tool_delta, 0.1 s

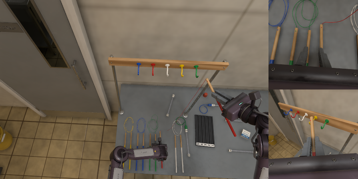R 336 694 330, -49 44 75, 84 0 55, 9. L 187 1501 296, 2 82 57, 100 0 -4, 28. Base. Camera 1533, 0 89 45, 100 0 0

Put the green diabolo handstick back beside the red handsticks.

R500501499500500500492 L498499502493500495500 B500500500
